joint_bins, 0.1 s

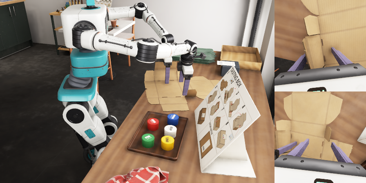R joints 84 31 -96 75 99 -70 42, 554 -127 68, 2 26 -97, -2 -97 -26, 100. L joints 95 17 -120 82 98 -65 60, 498 106 18, 1 6 -100, -4 -100 -6, 99. Torso joints 351. Base. Camera 224 -1336 685, 5 88 -47, 100 -7 -1

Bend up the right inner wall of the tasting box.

129 138 124 142 120 125 134 199 128 128 128 128 128 128 128 199 128 128 128 128
